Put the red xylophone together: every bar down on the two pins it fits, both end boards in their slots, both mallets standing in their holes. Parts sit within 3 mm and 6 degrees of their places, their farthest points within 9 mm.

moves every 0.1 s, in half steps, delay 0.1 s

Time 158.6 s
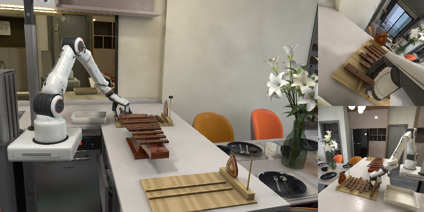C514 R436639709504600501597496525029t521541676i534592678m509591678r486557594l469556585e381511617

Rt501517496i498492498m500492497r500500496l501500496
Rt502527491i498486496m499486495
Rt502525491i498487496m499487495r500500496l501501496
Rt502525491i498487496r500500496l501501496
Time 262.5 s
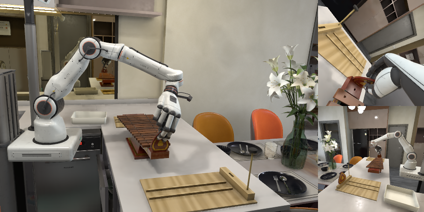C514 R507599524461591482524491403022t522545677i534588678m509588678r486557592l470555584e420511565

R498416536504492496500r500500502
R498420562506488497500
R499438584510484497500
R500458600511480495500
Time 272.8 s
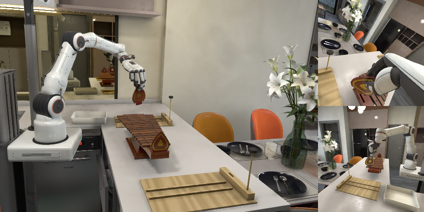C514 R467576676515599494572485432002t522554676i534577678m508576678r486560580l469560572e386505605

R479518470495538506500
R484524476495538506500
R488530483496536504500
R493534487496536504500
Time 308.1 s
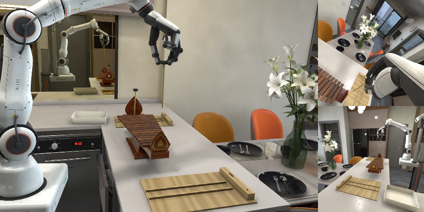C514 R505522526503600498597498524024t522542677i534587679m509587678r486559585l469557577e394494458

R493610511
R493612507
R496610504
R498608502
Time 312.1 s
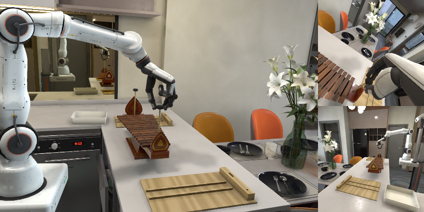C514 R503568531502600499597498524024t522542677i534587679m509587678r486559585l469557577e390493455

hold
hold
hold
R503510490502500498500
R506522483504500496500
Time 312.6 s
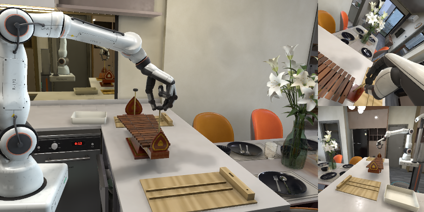C514 R503569531502600499597498525024t522542677i534587679m509587678r486559585l469557577e390493455

R505524486
R501520494
R498514498
R498510498
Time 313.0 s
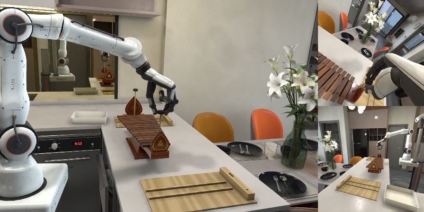C514 R505574529504600501597496525024t522542677i534588679m509588678r486559585l469557577e389493455

hold
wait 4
Rt501502499i500498499m500499500
Rt499500500i500499500m500499500
Rt500499500i500501500m500501500
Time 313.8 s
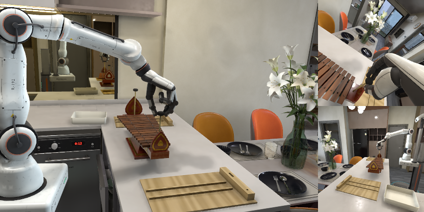C514 R504575529504600501597496524024t522542677i534587678m509587678r486559585l469557577e389493455

Rt500498500i500502500m500502500
Rt500498500i500503500m500503500
Rt500497500i500504500m500503500
Rt500496500i500508500m500507500r500500503l500500502
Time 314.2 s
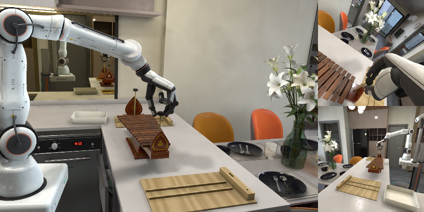C514 R504575529504600500597496524029t521539677i534590678m509590678r486559585l469557577e389493455

Rt500498500i500506500
Rl500500502
Rr500500503l500500502
Rl500500502
Rr499500503l501500502
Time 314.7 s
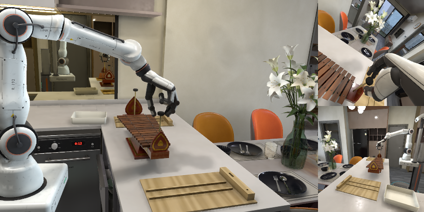C514 R504575529504600500597496524038t521537677i534596678m509596678r486559588l469557580e389493455

Rr499500503l501500502
hold
Rr500499502l500499502
hold
Rl501499501
R498490498t500499500m500501500r500499501l501499501
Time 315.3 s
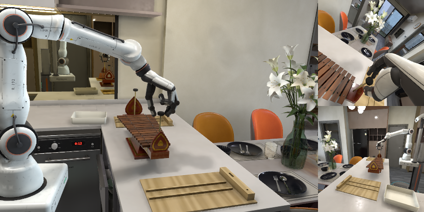C514 R504575529504600500597496524038t521537677i534596678m509596678r486558593l469556584e389493455

R498474498
R494454495
R489440491
R470434481
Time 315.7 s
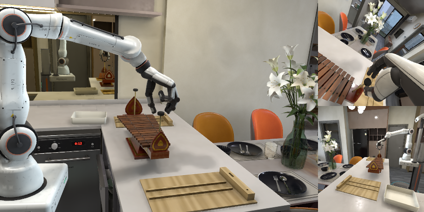C514 R504570529504600501597496524039t521536677i534596678m509597678r486557594l470555585e388493454

R447434466
R440452462
R453482469
R474502481
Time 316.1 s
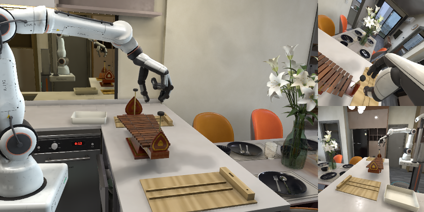C514 R495557524505600501597495524039t521536677i534596678m509597678r486557594l470555585e379493447

R491506491
R498502498
hold
hold
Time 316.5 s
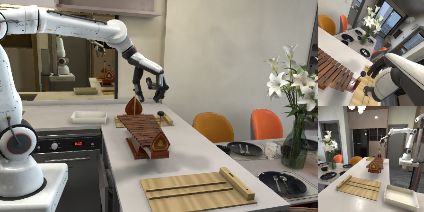C514 R492558522504600501597496524040t521536677i534596678m509597678r486557594l470555585e376494445

hold
hold
hold
hold
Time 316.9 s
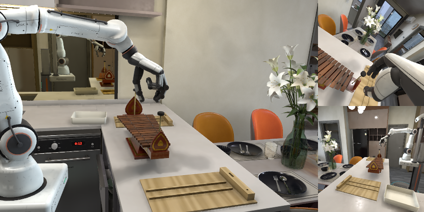C514 R492558522504600500597496524040t521536677i534596678m509597678r486557594l470555585e376494445

hold
hold
hold
hold
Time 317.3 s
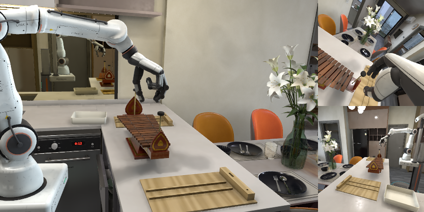C514 R492558522504600500597496524040t521536677i534596678m509597678r486557594l470555585e376494445

done
